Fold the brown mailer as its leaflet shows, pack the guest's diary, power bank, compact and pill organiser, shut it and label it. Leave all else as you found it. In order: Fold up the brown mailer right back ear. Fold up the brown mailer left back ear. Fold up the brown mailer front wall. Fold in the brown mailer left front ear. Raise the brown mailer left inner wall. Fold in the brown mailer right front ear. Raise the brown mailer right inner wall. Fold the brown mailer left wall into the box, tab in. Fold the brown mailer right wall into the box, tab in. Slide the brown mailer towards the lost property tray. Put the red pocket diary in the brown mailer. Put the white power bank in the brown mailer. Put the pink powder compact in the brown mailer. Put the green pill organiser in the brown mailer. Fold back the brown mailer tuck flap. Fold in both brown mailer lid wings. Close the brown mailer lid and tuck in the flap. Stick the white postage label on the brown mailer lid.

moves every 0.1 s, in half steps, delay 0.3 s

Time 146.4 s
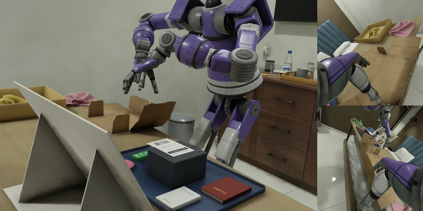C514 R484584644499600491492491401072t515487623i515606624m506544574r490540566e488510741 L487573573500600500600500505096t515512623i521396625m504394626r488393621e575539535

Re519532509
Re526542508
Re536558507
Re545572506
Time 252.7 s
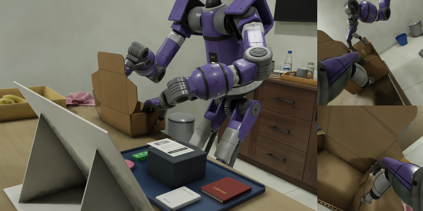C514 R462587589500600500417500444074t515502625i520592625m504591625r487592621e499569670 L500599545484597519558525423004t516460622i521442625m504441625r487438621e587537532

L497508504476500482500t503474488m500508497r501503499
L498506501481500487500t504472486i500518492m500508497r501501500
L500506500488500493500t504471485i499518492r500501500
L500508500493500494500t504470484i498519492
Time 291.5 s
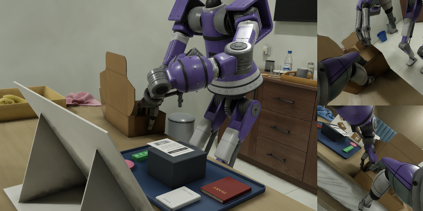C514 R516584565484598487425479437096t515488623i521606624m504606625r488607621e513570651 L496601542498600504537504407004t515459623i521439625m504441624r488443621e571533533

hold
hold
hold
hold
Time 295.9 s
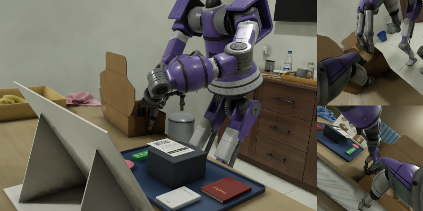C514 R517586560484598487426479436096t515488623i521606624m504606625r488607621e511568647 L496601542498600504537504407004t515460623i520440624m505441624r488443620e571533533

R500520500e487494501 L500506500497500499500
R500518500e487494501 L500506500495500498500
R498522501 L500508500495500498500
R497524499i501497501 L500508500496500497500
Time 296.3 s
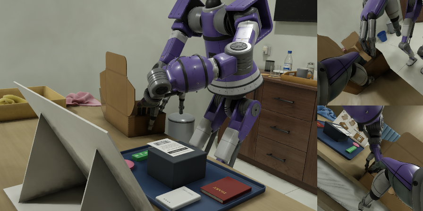C514 R517589560484598487426479436096t515488623i521607624m504606625r488607621e509567648 L496601542498600504537504407004t515460623i520440624m505441624r488443620e571533533

R496524500i501495502 L500510500496500497500
R496524500i501493503 L500510500496500497500
Ri501492503
Ri501490503
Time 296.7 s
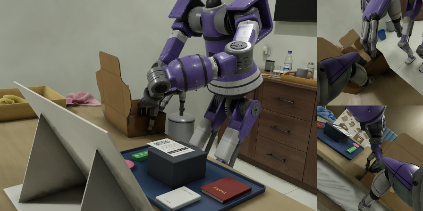C514 R517591560482597484427476436096t515488623i521611622m504606625r488607621e507566648 L496601542499600500537501407004t515460623i520440624m505442624r488444620e571533533

Ri501488504
Ri501487504
Ri501486505
R496520500i501484505
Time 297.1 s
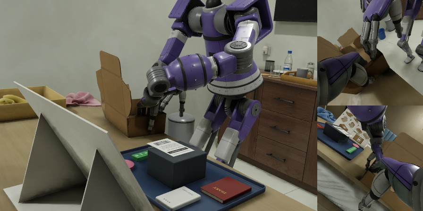C514 R517591560482597483427475437096t515488623i521612621m504606625r488607621e507566649 L496601542500600499537499407004t515461623i520440624m505442624r488444620e570532533

Ri501482505
Ri501480506
hold
hold
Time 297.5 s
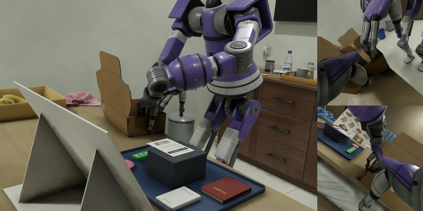C514 R517591560481597483427475437096t515488623i521611622m504606625r488607621e507566649 L496601542500600499537499407004t515461623i520440624m505442624r488444620e570532533

Ri502482505 Lt501486495i500506498r500502499
Ri502482505
hold
hold
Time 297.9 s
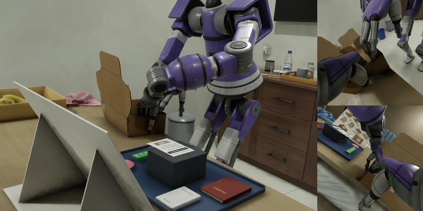C514 R517591560481597483426474437096t515488623i520610623m504606625r488607621e507566649 L496601542500600499537499407004t515461623i520440624m505442624r488444620e570532533

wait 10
Ri502482505
hold
hold
hold
hold
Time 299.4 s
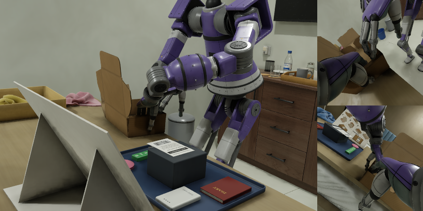C514 R517591560481597483426474437096t515488623i521609623m504606625r488607621e507566649 L496601542500600499537499407004t515461623i520440624m505442624r488444620e570532533

Ri501482505
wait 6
Ri500482505
hold
hold
hold
hold
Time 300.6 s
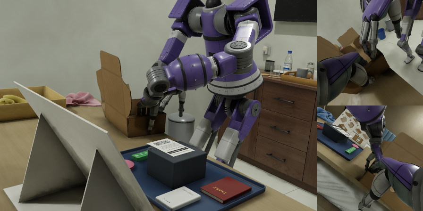C514 R517591560481597483426474437096t515488623i522609623m504606625r488607621e507566649 L496601542500600499537499407004t515461623i520440624m505442624r488444620e570532533

Ri501482505
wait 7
Ri502482505
hold
hold
hold
hold
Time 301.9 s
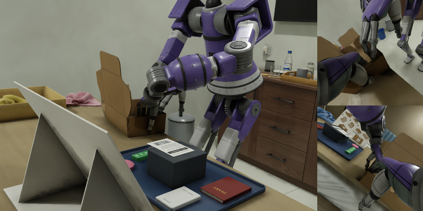C514 R517591560481597483426474437096t515488623i521609623m504606625r488607621e507566649 L496601542500600499537499407005t515461623i520440624m505442624r488444620e570532533

Ri501482505
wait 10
Ri500482505
hold
hold
hold
Ri501482505
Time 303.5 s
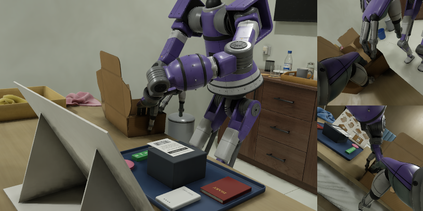C514 R517591560481597483426474437096t515488623i521609623m504606625r488607621e507566649 L496601542500600499537499407004t515460623i520440624m505442624r488444620e570532533

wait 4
Ri502482505 Lt502486495
hold
Li501505499
hold
R499514503e496496495
R499504503e489490490 Le499496498
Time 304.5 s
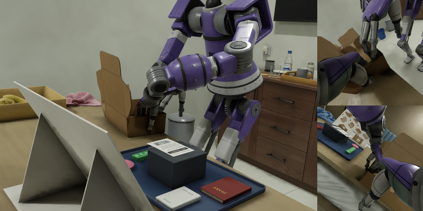C514 R517591560481597483426474437096t515488623i521609623m504606625r488607621e507566649 L496601542500600499537499407005t515461623i520440624m505442624r488444620e570532533

R500494500e484484485
R503484501t500506502i500484505m500498500r500498500e484482485
R499474516t500511502i500487502m500493500r500492500e483488497
R491464533t500509501i499491499m500488500r500488500e477494513
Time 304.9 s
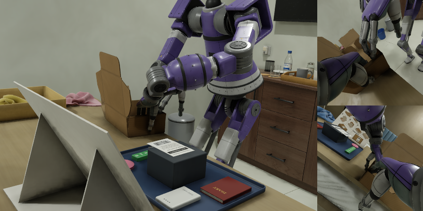C514 R516591560482597484426475437096t515488623i521608623m504606625r488607621e506566648 L496601542500600499537499407005t516460623i522440625m505442624r488444620e570532533

R473464557503502496500i499498498m500488500r500488500e467498538
R459472577503502496500t500503500i500502499m500495500r500495500e459500559
R435484573504506494500t500502500i500501500r500497500e454498566
R414490558507510492500t500506501i500497500m500499500e455492559
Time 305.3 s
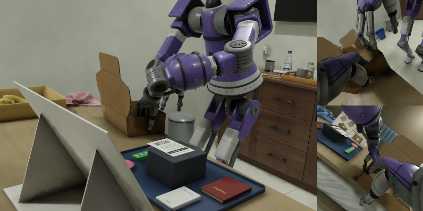C514 R516585564484598486426479436082t515497625i521590627m504599625r488599621e502563648 L496601542500600499537499407004t516460623i522440625m505441624r488443620e570532533

R399492543510512489500t500503500i500499500m500498500e456484552
R396492537510512489500t500503500e458480546
R397492535508512489500t500498500i500502500e460478543 Lt500487496i499506498
R397492535508512489500t500499500e464476541
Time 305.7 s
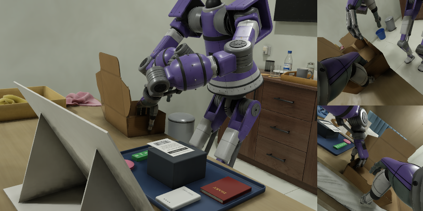C514 R503581578487599489423483439076t515501625i521590626m504593625r488592621e493563660 L496601542500600499537499407004t516460623i522440625m505441624r488443620e570532533

R396494533508512489500e467474538
R398496532508512489500
R420512522507510490500
R446530508
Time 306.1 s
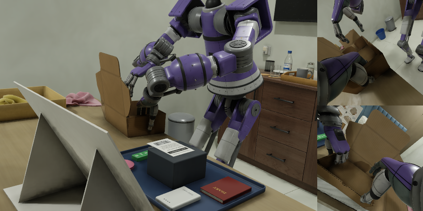C514 R482579586495600496417493445074t515502625i521591626m504592625r488592621e484558669 L496601542500600499537499407004t516460624i521440625m505441624r488443620e570532533

R471530500502502499500
hold
hold
hold
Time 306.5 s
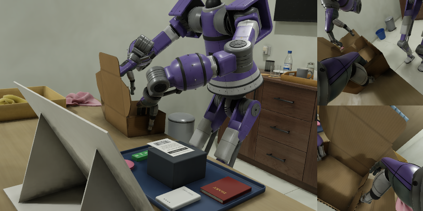C514 R466581590501600501413501450074t515502625i521591626m504592625r488592621e480555674 L496601542500600499537499407004t516460624i521440625m505441624r488443620e570531533

hold
hold
hold
hold
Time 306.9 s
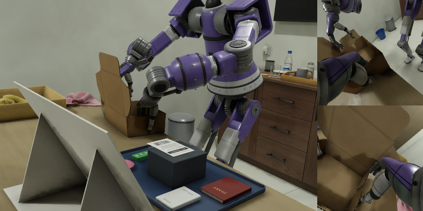C514 R465583590501600501413501450074t515502625i521591626m504592625r488592621e481555675 L496601542500600499537499407004t516460624i521440625m505441624r488443620e570531533

R497506499502506495500t500499500i500501500
R497512499504510489500t500504500i500498500m500498500
R497518499502508490500t500500499i500500499m500499500
R498518501t500502500i500499500m500499500
R501516502t500498500i500501500m500501500
R504512503
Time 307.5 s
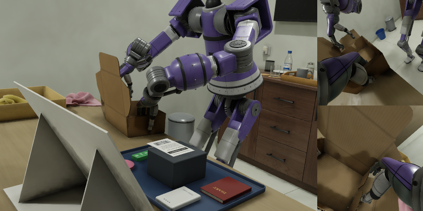C514 R465584590505600503411506454072t515504625i521590626m504591625r488592621e481555673 L496601542500600499537499407004t516460624i521440625m505441624r488443620e570531533

R506512504502500499500
R509514505
R509514505
R507514506
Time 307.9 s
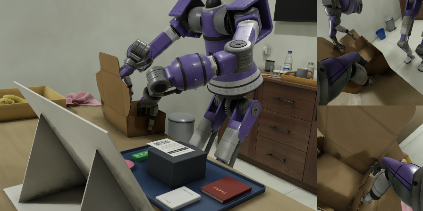C514 R465586590505600501411506455074t515503625i521592625m504591625r488592621e482556674 L496601542500600499537499407004t515460624i521440625m505441624r488443620e570531533

R504512505i500497501
Ri500496501
R502512504i500495501
Ri500494501
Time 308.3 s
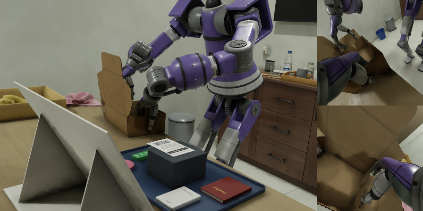C514 R466586591505600501411505455075t515502625i521594625m504591625r488592621e482557675 L496601542500600499537499407004t515460624i521440625m505441624r488443620e570531533

hold
Ri500495500
hold
hold
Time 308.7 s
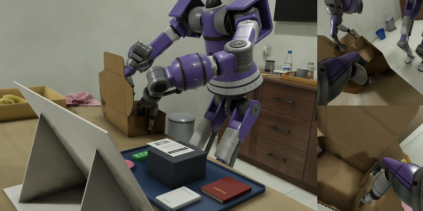C514 R466586591505600501411505455075t515502625i521592626m504591625r488592621e482557675 L496601542500600499537499407004t515460624i521440625m505441624r488443620e570532533

hold
hold
R500510500502500499500 L500506500t500490496i500505498m500502499
R500512500501500502500 L501502502t500497499i500502500m500501500r500501500
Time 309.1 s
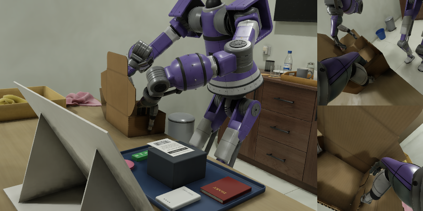C514 R466587591505600501411505455073t515502625i521590625m504591625r488592621e482557675 L496601542500600499537499407004t515460624i521440625m505441624r488443620e570532533

R501512502501500502500i501499501 L501500502t500501500i500499500m500499500r500499500
R501510502 L501500502499500503500t500501500i500499500m500499500
Ri501500501 L500500500502498514500t500501500i500498500m500498500r500498500
Ri500501500 L499498498506496526500t500502500i500498500m500498500r500497500
L500498496507496534500t500502500i500497500m500497500r500497500
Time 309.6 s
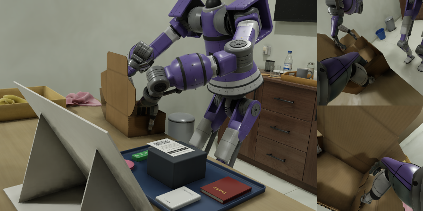C514 R466587591503600500411502455073t515502625i521589626m504591625r488592621e483557675 L496600542500600499537499407007t515462624i521439625m505440624r488443620e570531532

Ri500502500 L500498496506496537500t500502499m500497499r500498500
Ri500502500 L500498496506496537500i500498499
L500498496508496536500
Ri500503500 L500500496507496534500m500501500
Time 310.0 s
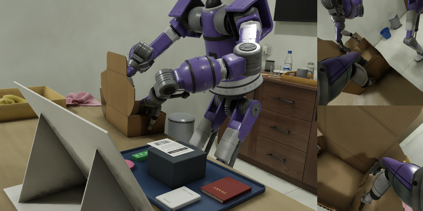C514 R466587591503600500411502455073t515502625i521589626m504591625r488592621e483557675 L496600542481598502538509408015t516465624i521435625m505436625r487439621e578533531

L500500496506496532500t499502500i500501501m499501501r500499500
L498500496504496522500t499503501m499497502
hold
Ri500502499 Lt500498500i500499500m500501500
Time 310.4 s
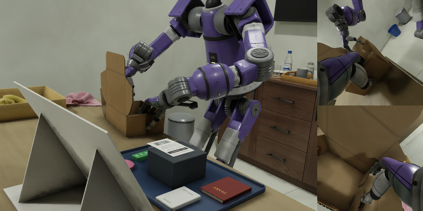C514 R466587591503600500411502455074t515502625i521590626m504591625r488592621e483557675 L495599542457590505537523410018t516467624i521433624m505435624r487437621e588538532

Ri500501499 Lt501492498i500503499m500503499
Lt501489497i499505499m500504499
Ri500499501 Lt501492498
Ri500498501 Lm500503499r500502500
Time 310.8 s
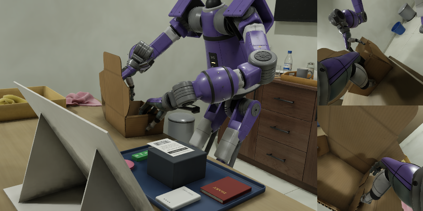C514 R466587591502600500411502455075t515502625i521593625m504591625r488592621e483557675 L494599541451587506537526411021t515469624i521432625m504433625r487435621e591540533

Lt500497499i500501500r501500500
Ri500497501 Lt500498500i501500500m500501500
Lt500499500i501499500
Ri500496501 Lt500499500i500499500m500500501r499499500
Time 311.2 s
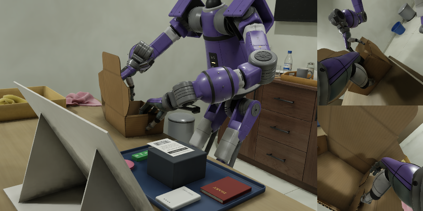C514 R466587591502600500411502455075t515502625i521594625m504591625r488592621e483557675 L495599541451587506537526411014t515465624i520436625m504436625r487436621e591540533

Ri500496500 Lt500499500i500499500
hold
Lt500499500m500500499
Ri501497500
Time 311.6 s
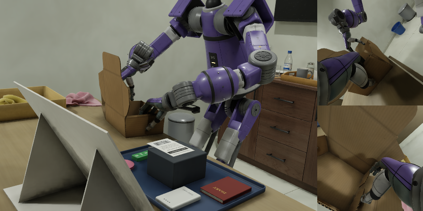C514 R466587591502600500411502455075t515502625i521593626m504591625r488592621e483557675 L495599541451587506537526411017t515467624i521434625m504435626r488435621e591540533

Lt500499499
L500502500t500497499m500501500
L502504499t500492498i500504499m500503499
Ri500499501 L501506497t501486496i499507498m501505498r501501500
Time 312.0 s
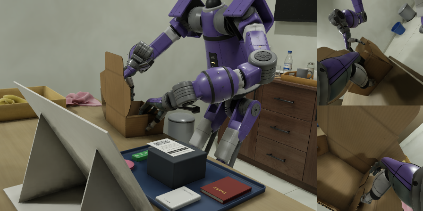C514 R466587591503600500411502455074t515502625i521591625m504591625r488592621e483557675 L494599541451587506537526411019t515468625i521434625m504435625r487435621e591540533

Rt499500500 L501508497t501484495i499509498m501506498
L500508500r500502500
L498508501m500503499
Ri500499500 L496510502m500503499
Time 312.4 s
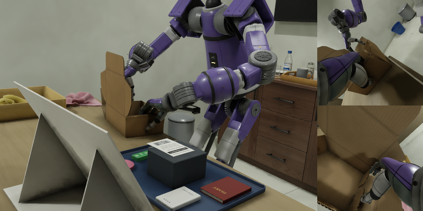C514 R466587591503600500411503455074t515502625i521590625m504591625r488592621e483557675 L495600541451587505537526411011t515463623i521438624m504437624r488435621e591540533

L497512504i500504499r500502500
Ri499499500 L499514503
L497516504m500504499
L497518504r500502499
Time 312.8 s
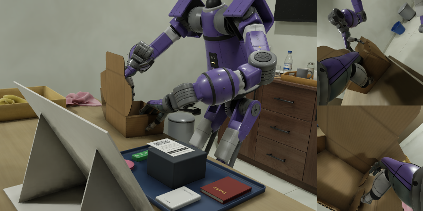C514 R466587591503600500411502455074t515502625i521591625m504591625r488592621e483557675 L495600540451587505537526411005t515460622i520440624m504439624r487437621e591540533

Ri500499501 L497520504t502492498r500503499
L497522504
Ri501499500 Lt503493498
hold
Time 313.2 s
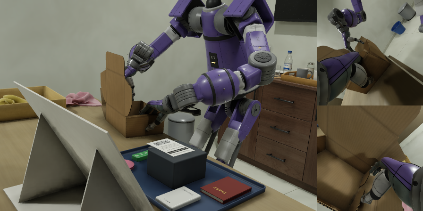C514 R466587591503600500411502455074t515502625i520591625m504591625r488592621e483557675 L495601540451587505537526411005t514459622i520440624m504439624r487437621e591541534

hold
hold
Rt501500500
hold
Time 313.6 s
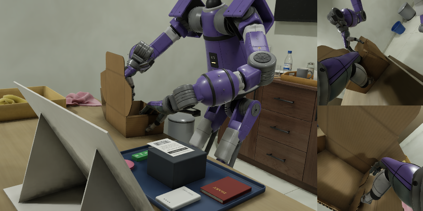C514 R466587591503600500411502455074t515502625i521591625m504591625r488592621e483557675 L495601540451587505537526411005t514460622i520440624m504439624r487438621e591541534

hold
L499520503
L499522503
L497524504t503490497m500502500r501502500
L497526504
L497528504
L497528504
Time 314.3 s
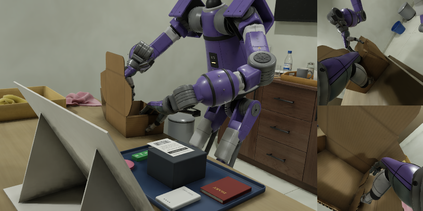C514 R466587591503600500411502455074t515502625i521591625m504591625r488592621e483557675 L495602540451587505537526411005t513459622i520440624m504439624r487438621e591541534

hold
L500526504
Rt499500500
Ri499499501
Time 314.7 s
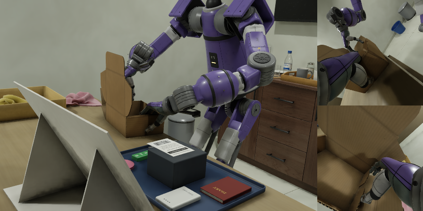C514 R466587591503600500411503455074t515502625i521592625m504591625r488592621e483557675 L495602540451587505538526411005t513459622i520440624m504439625r488437622e590542534

hold
hold
Ri500499500
hold
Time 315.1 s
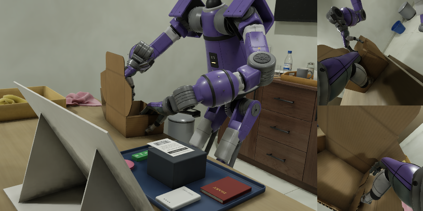C514 R467587591503600500411502455074t515502625i521591626m504591625r488592621e483557675 L495602540451587505538526411005t513459622i520440624m504439625r488437622e590542534

Rt501500500
Ri501499500
hold
hold
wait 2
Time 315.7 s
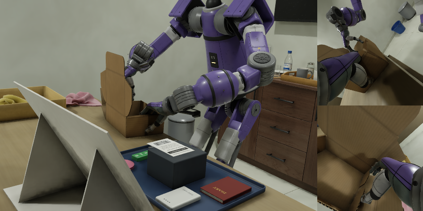C514 R467587591503600500411502455074t515502625i521591625m504591625r488592621e483557675 L495602540451587505538526411005t513459622i520440624m504439625r488437622e590542534

L497526504t504492497i500503499
L497528504t504493498
L499530503
L499530503m500502499e489508505
L499530503t504493498
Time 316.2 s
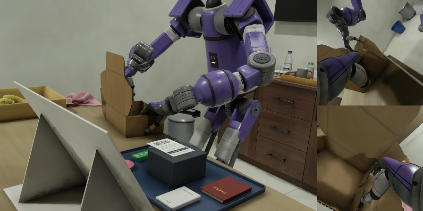C514 R467587591503600500411502455074t515502625i521592625m504591625r488592621e483557675 L495603540451587505538526411005t513459622i520440624m504439625r488437622e590542534

Li500502499
Li500502500
L501526502t504493498m500501500
hold
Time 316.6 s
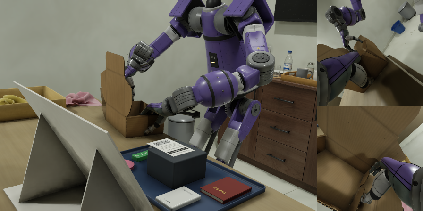C514 R466587591503600500411502455074t515502625i521592625m504591625r488592621e483557675 L495604540451587505538526411006t512461622i520440624m504439624r488438622e590541534

Ri500498500
hold
hold
hold
L501524502
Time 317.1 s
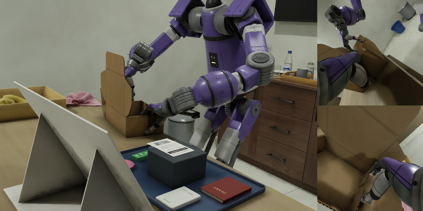C514 R466587591503600500411502455074t515502625i521591625m504591625r488592621e483557675 L495604540452587505538526411006t512461622i520440624m504440624r488438622e589541534

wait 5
L501526502
Ri499499501 L501528502
L501530502
L501530502
L501532502
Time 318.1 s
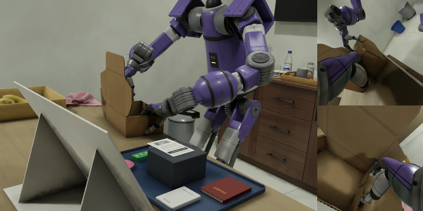C514 R466587591503600500411503455074t515502625i521591625m504591625r488592621e483557675 L495604540452587504538526411006t512461622i520440624m504440624r488438622e589542534

Ri500498500
hold
Ri501498500
hold
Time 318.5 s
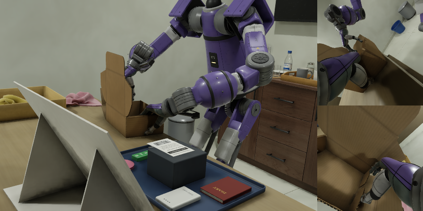C514 R467587591503600500411502455074t515502625i520591626m504591625r488592621e483557675 L494604540452587504538526411006t512461622i521440624m504440624r488439622e589542534

L503530501
hold
hold
hold
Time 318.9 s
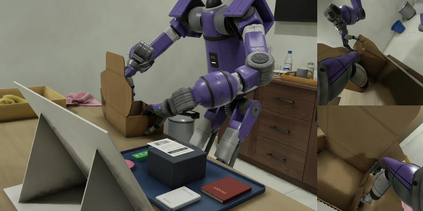C514 R466587591503600500411502455074t515502625i521591625m504591625r488592621e483557675 L494605540452588504539526411007t512462622i521440624m504440624r488439622e589542534

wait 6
Lt504494499i500500499
Lt504495499i500499500m500499500
L500528500500504504500t504496499
L500524500499502507500
L499524498498500510500t503496499
L499524498496500511500
L499524498496500511500
L499524498496500511500t501496499
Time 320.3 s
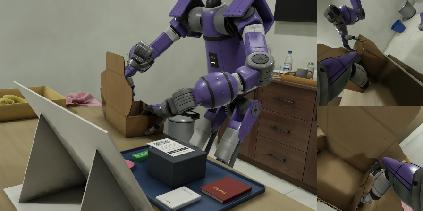C514 R466587591503600500411502455074t515502625i521591625m504591625r488592621e483557675 L494605540450587504538526411009t513463623i521439624m504439624r488439621e589542534

Ri500499500 L499524498494500511500
L498526496494502511500i500499500
L499526498496502511500
L499528498
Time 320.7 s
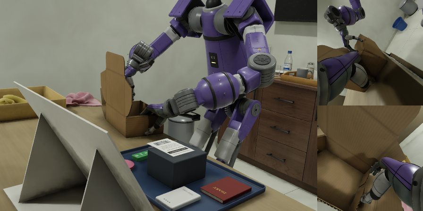C514 R466587591503600500411502455074t515502625i521591625m504591625r488592621e483557675 L494604540446584502539526412009t516463623i521439624m504439624r488439622e591543535

Lt499496499i500501500
hold
hold
hold
